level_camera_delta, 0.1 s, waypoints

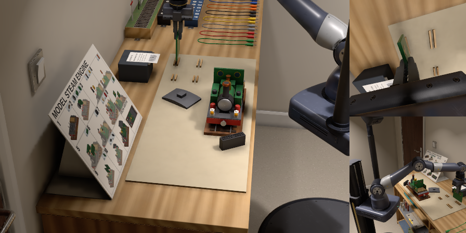R 11 932 2030, 0 100 0, 99 0 -11, 5. Base. Camera 1904, 0 54 84, 100 0 0

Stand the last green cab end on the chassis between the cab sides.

R510484485500490499496 B500500500
